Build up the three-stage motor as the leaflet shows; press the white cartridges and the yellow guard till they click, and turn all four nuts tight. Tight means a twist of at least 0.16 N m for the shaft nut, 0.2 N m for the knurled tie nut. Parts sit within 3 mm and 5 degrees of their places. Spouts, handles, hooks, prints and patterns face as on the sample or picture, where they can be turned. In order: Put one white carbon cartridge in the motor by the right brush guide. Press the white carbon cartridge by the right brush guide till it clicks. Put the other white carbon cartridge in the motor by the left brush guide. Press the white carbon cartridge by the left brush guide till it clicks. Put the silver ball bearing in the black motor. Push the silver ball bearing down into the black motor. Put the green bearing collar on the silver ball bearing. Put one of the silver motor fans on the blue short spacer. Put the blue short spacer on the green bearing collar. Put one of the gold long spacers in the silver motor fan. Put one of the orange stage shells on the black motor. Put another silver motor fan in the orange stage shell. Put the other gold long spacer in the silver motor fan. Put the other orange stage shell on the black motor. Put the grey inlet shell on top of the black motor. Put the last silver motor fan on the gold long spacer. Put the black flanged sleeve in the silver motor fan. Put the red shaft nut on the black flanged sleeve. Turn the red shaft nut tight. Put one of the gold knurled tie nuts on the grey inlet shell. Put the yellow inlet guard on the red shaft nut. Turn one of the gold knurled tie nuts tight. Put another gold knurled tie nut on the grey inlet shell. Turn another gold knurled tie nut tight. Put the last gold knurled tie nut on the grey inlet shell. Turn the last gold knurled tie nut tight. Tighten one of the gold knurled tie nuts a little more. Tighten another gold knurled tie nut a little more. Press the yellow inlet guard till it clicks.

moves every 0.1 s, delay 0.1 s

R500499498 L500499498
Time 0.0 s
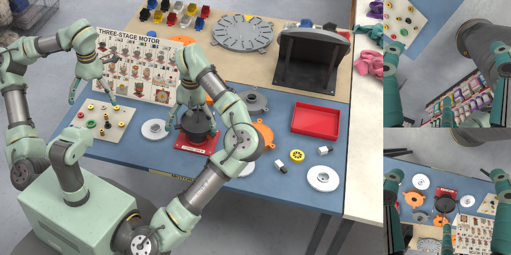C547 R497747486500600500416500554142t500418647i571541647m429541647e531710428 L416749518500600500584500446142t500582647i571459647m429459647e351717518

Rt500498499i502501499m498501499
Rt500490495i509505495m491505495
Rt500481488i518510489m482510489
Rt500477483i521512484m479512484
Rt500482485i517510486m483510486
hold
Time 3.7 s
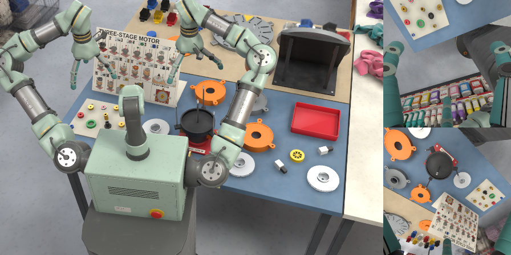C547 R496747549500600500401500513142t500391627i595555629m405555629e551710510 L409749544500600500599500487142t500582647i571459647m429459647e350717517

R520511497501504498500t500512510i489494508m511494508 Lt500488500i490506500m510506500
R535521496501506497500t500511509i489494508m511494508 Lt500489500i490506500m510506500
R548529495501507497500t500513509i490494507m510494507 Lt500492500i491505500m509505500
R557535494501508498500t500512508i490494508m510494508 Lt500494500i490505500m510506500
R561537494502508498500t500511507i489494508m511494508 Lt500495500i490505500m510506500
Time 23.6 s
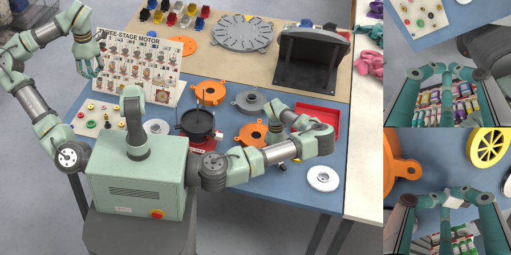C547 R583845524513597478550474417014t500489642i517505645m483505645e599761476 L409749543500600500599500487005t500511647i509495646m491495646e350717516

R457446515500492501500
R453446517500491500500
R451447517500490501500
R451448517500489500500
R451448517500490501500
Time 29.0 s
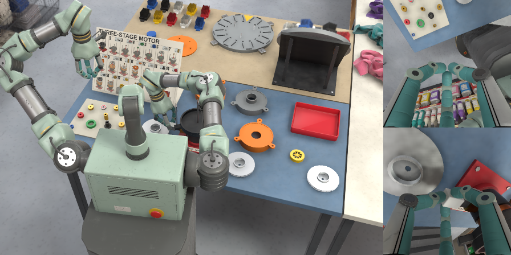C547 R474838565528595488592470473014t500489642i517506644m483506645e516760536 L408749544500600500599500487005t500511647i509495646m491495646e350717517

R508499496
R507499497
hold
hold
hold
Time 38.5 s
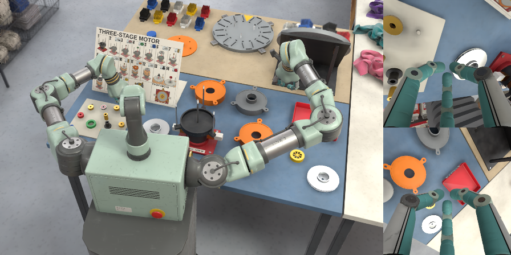C547 R588776561512591539599484507012t500486647i513507646m488507647e597737471 L426833587533594490580478556010t500513647i511494647m488493647e362775539

L440500529507508516500
L443500528506508516500
L451499524506508516500
L462498518506508516500
L476498511505506512500
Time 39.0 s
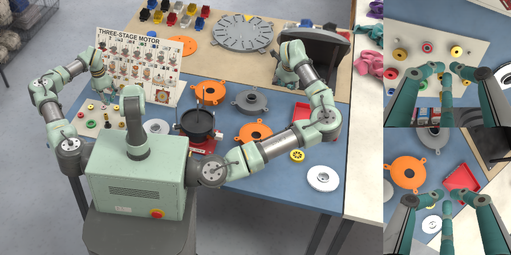C547 R588776561512591539599484507012t500486647i513507646m488507647e597737471 L402834599511599496589492545010t500513647i511494647m488493647e362768539

L488498505
L496499501501501503500
L499499499
hold
hold
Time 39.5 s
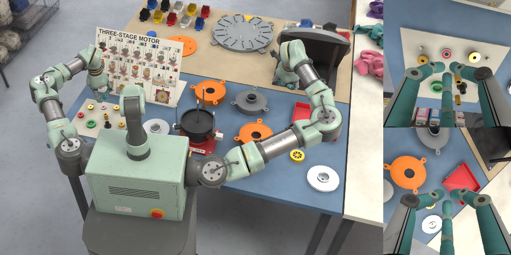C547 R588776561512591539599484507012t500486647i513507646m488507647e598737471 L396834602500600500592500540010t500513647i511494647m488493647e363765540

Lt500501500i502499500m499500500
Lt500513504i512493504m489493504
Lt500537507i533481507m468482507
Lt500556502i550472502m451471502
Lt500555496i549472496m451472496
Lt500536493i533481493
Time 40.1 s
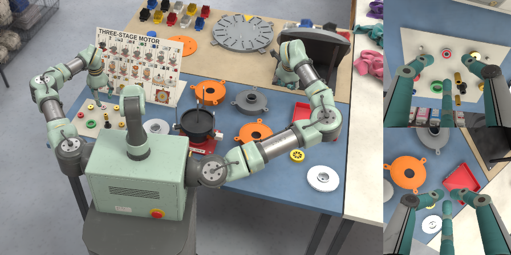C547 R588776561512591539599484507012t500486647i513507646m488507647e598737471 L396834602500600500592500540074t500547654i538478654m462478654e363765540

hold
hold
hold
hold
Lt500491500i495503499m505503499
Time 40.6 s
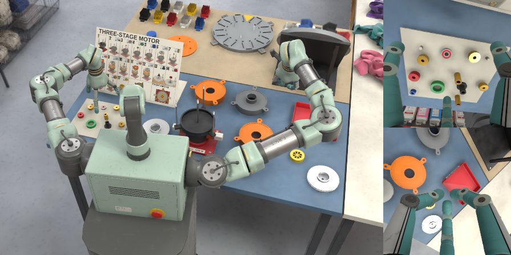C547 R588776561512591539599484507012t500486647i513507646m488507647e597737471 L396834602500600500592500540142t500582647i571459647m430459647e363765540

L499499499500499500500t500487500i490506500m510506500
Lt500488500m510505500
Lt500491500i491505500m510505500
Lt500494500i491505500m509505500
Lt500495500i491505500m509506500
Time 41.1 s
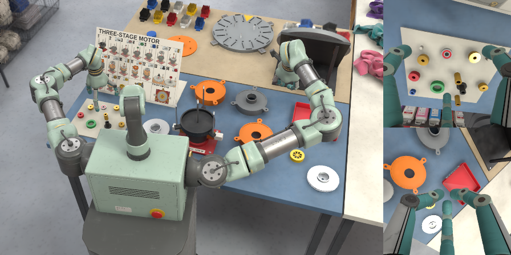C547 R588776561512591539599484507012t500486647i513507646m488507647e597737471 L396834602500600500591500541119t500567647i559466647m442466647e363766540

Lt500495500i491505500m509506500
Lt500494500i491505500m509506500
Lt500493500i491505500m510505500
Lt500492500i491505500m510505500
Lt500492500i490505499m510506497
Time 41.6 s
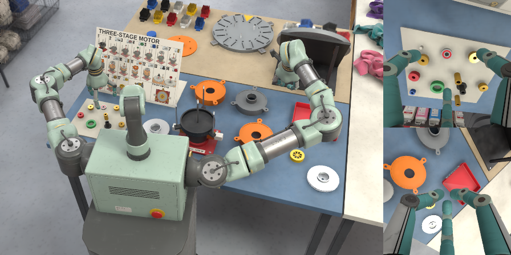C547 R588776561512591539599484507012t500486647i513507646m488507647e597737471 L396834602500600500591500541095t500559647i547473647m454474647e363766540

Lt500492499i490506494m510506492
Lt500492500i490506491m510506489
Lt500491499i489507487m510506489
Lt500488493i491505490m504502494
Lt500488489i497502494m503502496
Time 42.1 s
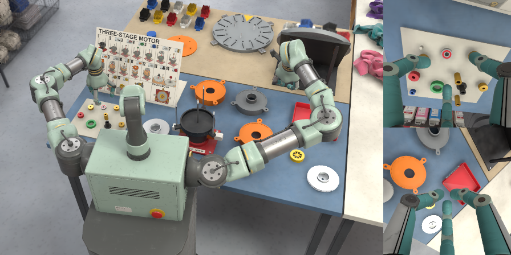C547 R588776561512591539599484507012t500486647i513507646m488507647e597737471 L396834602500600500591500541058t500545646i529483636m472484635e363766540

Lt500488487i497501498m503501498
Lt500489493i496502498m502501499
Lt500487498i484509492m513508492
Lt500503502i500501500m501501500
Lt500503499i503498502
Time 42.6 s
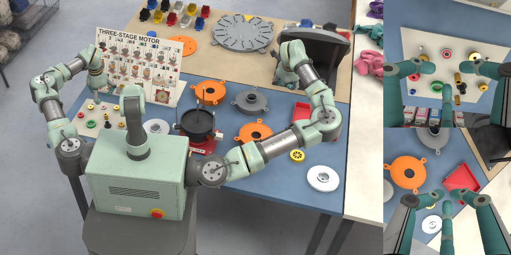C547 R588776561512591539599484507012t500486647i513507646m488507647e597737471 L396834602500600500591500541032t500526634i519489629m479488630e363766540

L500500499500502500500t500504498
L500506501500510500500t500498498i498501499m503502498
L500515503500519500500t500490496i486508491m515508491
L499527503500518500500t500501500i499501499m501501499
L499535502t500502500i506497503m494497503
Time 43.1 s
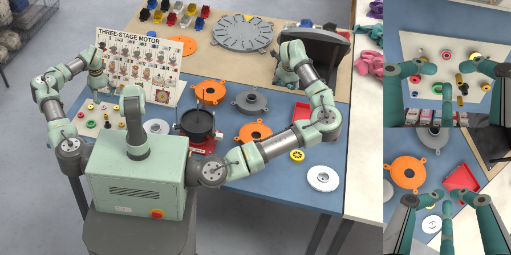C547 R588776561512591539599484507012t500486647i513507646m488507647e597737471 L396836603500600500594500533033t500527632i520488630m481489630e364766541

L499537500
L499532499i506497503
L499524499
L500517498
L500509499501500500500
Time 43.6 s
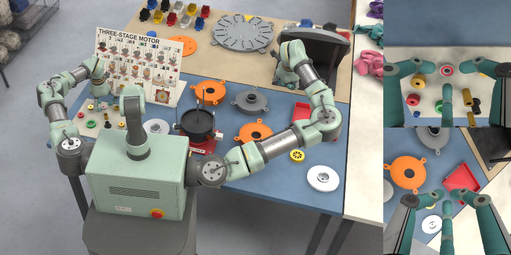C547 R588776561512591539599484507012t500486647i513507646m488507647e597737471 L396849604500600499597500524042t500529632i525486633m475486632e367774541

hold
hold
hold
L499500499t500494500i496502500m504502500
L499500499500499500500
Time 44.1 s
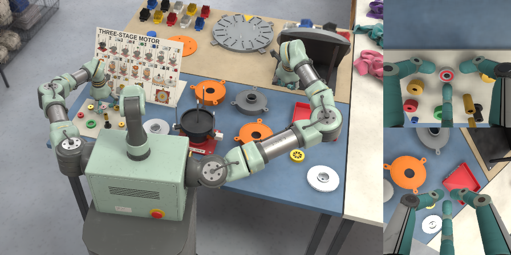C547 R588776561512591539599484507012t500486647i513507646m488507647e597737471 L396851604500600500597500524042t500529632i525486632m475486632e367775541

hold
Lt500497500i496502500m504502500
Li496502500m504502500
Lt500498500i496502500
Lt500497500i496502500m504502500
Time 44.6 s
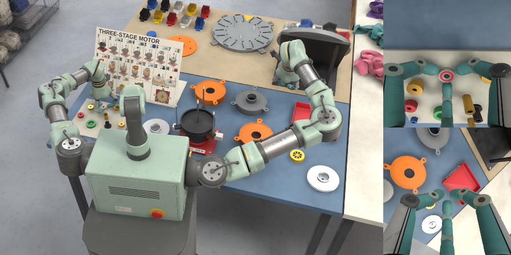C547 R588776561512591539599484507012t500486647i513507646m488507647e597737471 L396851604500600500597500524029t500523632i519489632m481489632e367775541

Li496502500m504502500
Lt500497500i496502500
Lt500496500i501500500m499500500
Lt500501500i500501500m500500501
L499498498t500499499i496502498m504502498
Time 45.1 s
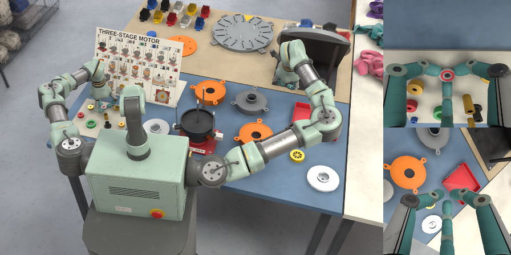C547 R588776561512591539599484507012t500486647i513507646m488507647e597737471 L396851604500600500597500524024t500520632i517490632m483490632e367775541

L499490498t500497498i492504496m508504496
L502479497500501500500t500494497i490505494m510505494
L514466493500500500500m508504495
L528458486500499500500i492504495e501482503
L541454480500497500500
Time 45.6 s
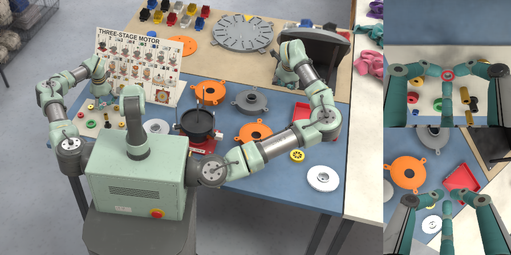C547 R588776561512591539599484507012t500486647i513507646m488507647e597737471 L398845603500600500597500524021t500519632i515491632m485491632e366772541

L548454477500496500500
L551455475500496500500
L552456476500496499500
L551457475500496499500
L551458475499496499500
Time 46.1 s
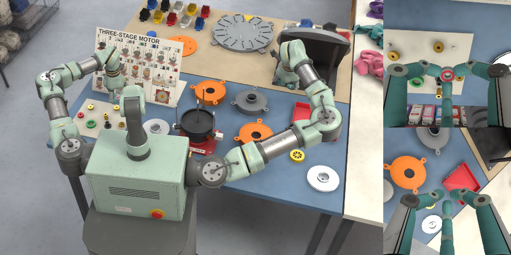C547 R588776561512591539599484507012t500486647i513507646m488507647e597737471 L418827594500600500596500529021t500519632i515491632m485491632e368764543

L551457475499496500500
L551457475499496500500
L551457475500496500500
L552457475500496500500
L552457475500496500500
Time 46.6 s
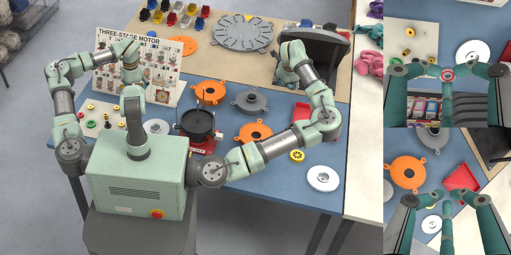C547 R588776561512591539599484507012t500486647i513507646m488507647e597737471 L439811585500600500594500534021t500519632i515491632m485491632e378754546

L551457475500496500500
L551458475500496500500
L551459475500496500500e544479502
L553462474500496499500
L555467473500496499500
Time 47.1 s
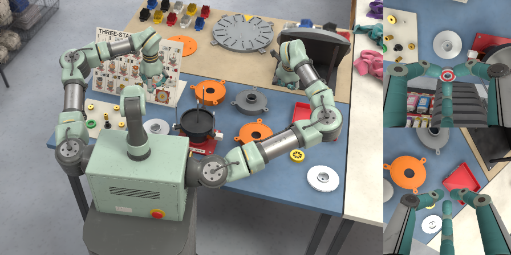C547 R588776561512591539599484507012t500486647i513507646m488507647e597737471 L460794575499600500592501540021t500519632i515491632m485491632e394744548

L558474472500496499500
L561480471500496500500
L562487470500496500500
L563493470500496500500
L561500471
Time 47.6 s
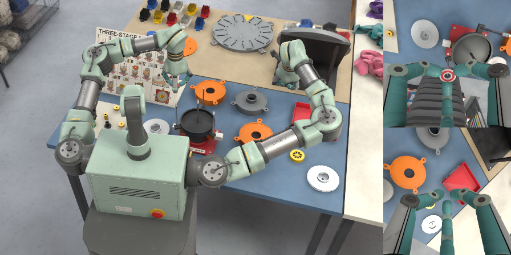C547 R588776561512591539599484507012t500486647i513507646m488507647e597737471 L485785565500600500589500545021t500519632i515491632m485491632e415737547

L556505473500497499500
L540513480e540514492
L523518487e523518497
L508516494e511517501
hold
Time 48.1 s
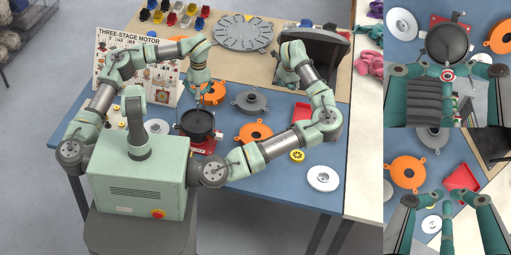C547 R589777561512591539599485507012t500486647i513507646m488507647e597737471 L504789556500600500588500548021t500519632i515491632m485491632e434740543

L498502499
hold
hold
hold
hold
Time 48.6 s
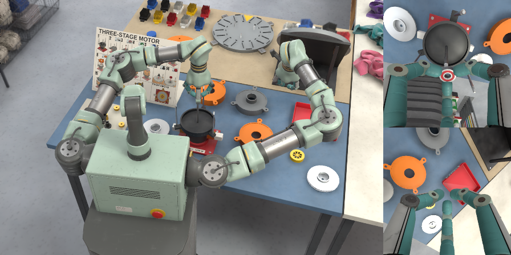C547 R588776561512591539599484507012t500486647i513507646m488507647e597737471 L504791556500600500588500548021t500519632i515491632m485491632e435742544

hold
L497499500
hold
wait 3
L497503498501499500500
L497506497
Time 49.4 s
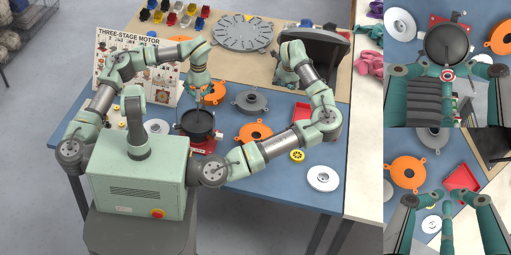C547 R588776561512591539599484507012t500486647i513507646m488507647e597737471 L503791557500600500588500548021t500519632i515491632m485491632e434742544

L497508496
L498507497
L498506498t500495497m507505496
L498505499
hold
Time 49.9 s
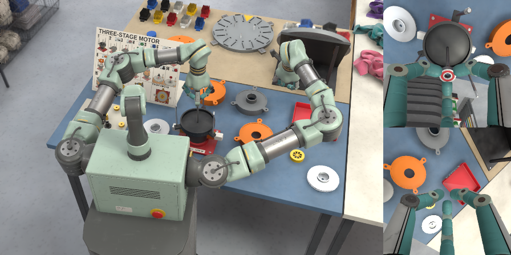C547 R588776561512591539599484507012t500486647i513507646m488507647e597737471 L503794556500600501587500549021t500519632i515491632m484491632e434744545

hold
hold
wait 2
L499507498
L499514498
L499523498
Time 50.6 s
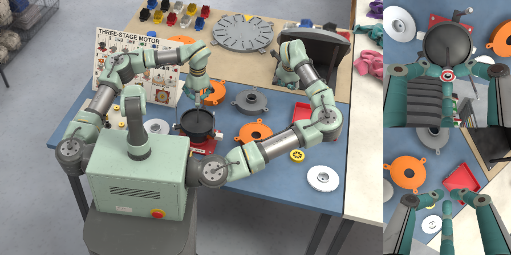C547 R588776561512591539599484507012t500486647i513507646m488507647e597737471 L503795556500600501587500549021t500519632i515491632m484492632e433745545

L499526499
L498529499
L498529499
L498529499
L499528499
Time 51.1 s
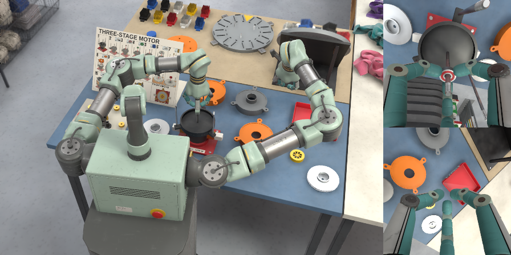C547 R588776561512591539599484507012t500486647i513507646m488507647e597737471 L503805556500600501587500549021t500519631i515491631m484492632e433752546

L499524499
L499518499
L499510499
hold
hold
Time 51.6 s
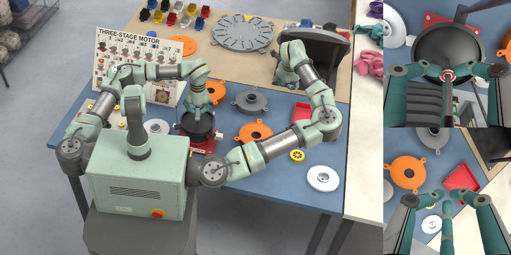C547 R588776561512591539599484507012t500486647i513507646m488507647e597737471 L503815556500600501587500549021t500519631i515491631m484492632e433758547

hold
hold
Lt500497498i496502498m504502498
L498497499500499500500t500499500i499500500m501500500
L498488499500500500500t500502500i501499500m499499500
R497499499500498500500 L498476499t500503500i502499500m498499500
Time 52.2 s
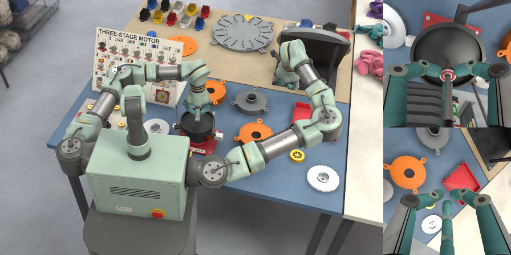C547 R588776561512591539599484507012t500486647i513507646m488507647e597737471 L503815556500600500587500549023t500520632i516491632m483491632e433758547

R489499498499492497500 L499458499t500504499i503498499m497498499e504476497
R478500497498485494500 L499443499t500507500i507496500m493496500
R461502495498480491500 L499432499t500505501
R446504494497478490500 L495431499i505497501m495497501
R435505493497477490500 L479443502500496500500t500501501
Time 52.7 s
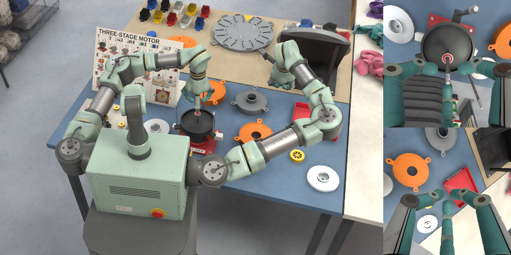C547 R581777560511591539595479522012t500486647i513507646m488507647e597736471 L503796556500600501587500549036t500527632i522487632m477487632e433748546

R430505493497477490500 L460460505500492500500
R429505493497477490500 L442480509500486500500
R429505494497477490500 L432495511500484500500
R429505493497476490500 L429508511500482500500e435516512
R430506493497476491500 L430516511500482500500
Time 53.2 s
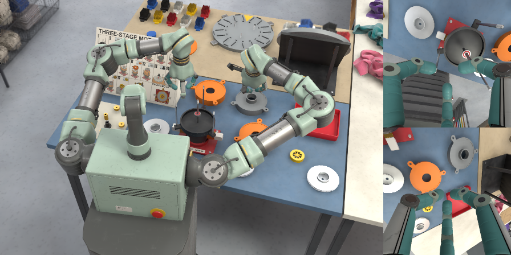C547 R554780558512591539579467552012t500486647i513507646m488507647e592731480 L485784559500600501580499561039t500528633i524486632m476487633e419737547

R431506492497476491500 L432522510499481500500
R431506492497477491500 L434526510499481500500
R430506492497477490500 L435530510500481500500
R430506492497477490500 L436532510500482500500
R431506493497477490500 L436533509500482500500
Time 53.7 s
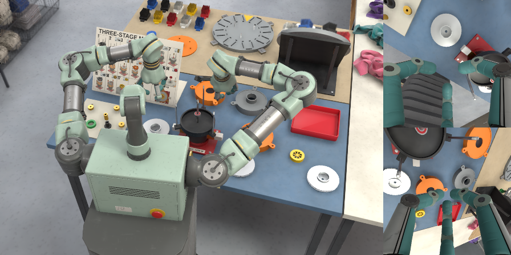C547 R526783555512591539553461575012t500486647i513507646m488507647e581724494 L458794564500600501561499579039t500528633i524486632m476487633e393747549

R435506493497478491500 L436533510500482500500
R450510494497482493500 L436533510500482500500
R467513495498488496500 L437533510500482501500
R484511497499493498500 L437533510500482501500
Re495505507 L438533509500481501500e454526477
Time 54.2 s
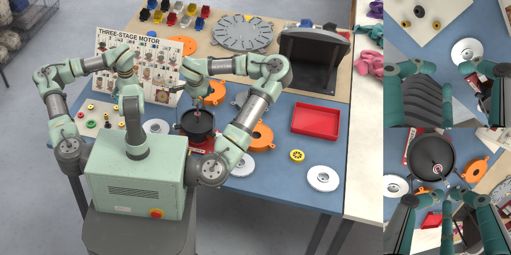C547 R504787553512591539527459587012t500486647i513507646m488507647e564719508 L432808568501600501539499592039t500528633i524486632m476487633e369757543

R499502499500499500500 L438533509500481500500
L438533509500481500500
L437533510500482500500
L437533510500482500500
L438532510500482500500
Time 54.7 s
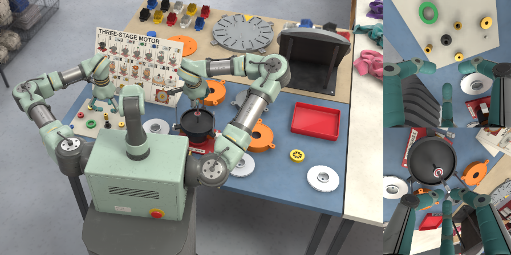C547 R503788553511591539526459588012t500486647i513507646m488507647e562720510 L407822572500600500514500599039t500528633i524486632m476487633e351767532

L442530509500482501500
L452525507500482501500
L464519505500482501500
L479510503
L490504501500493500500
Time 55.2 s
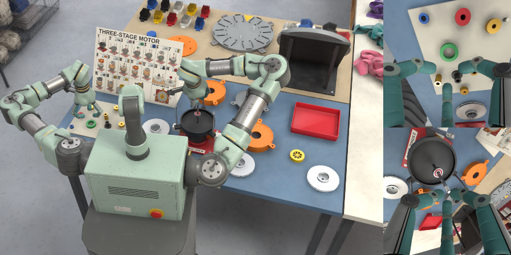C547 R503788553511591539526459588012t500486647i513507646m488507647e562720510 L386833575500600500489500599039t500528633i524486632m476487633e340772523

hold
hold
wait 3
L502498498
R499498500 L503498498
R498498500 L504498498
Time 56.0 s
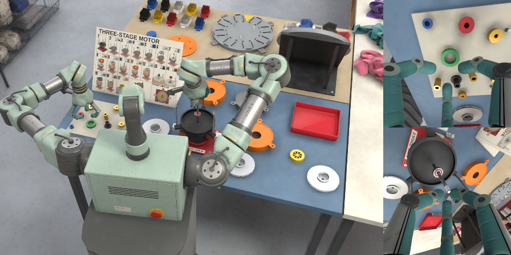C547 R503788553511591539526459588012t500486647i513507646m488507647e562720510 L384834576500600499485501599039t500528633i524486632m476487633e339773521

hold
L502498499
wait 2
Lt500501501i501499501
Lt500508507i507496507m493496507
Lt500523514i522487515m478487515
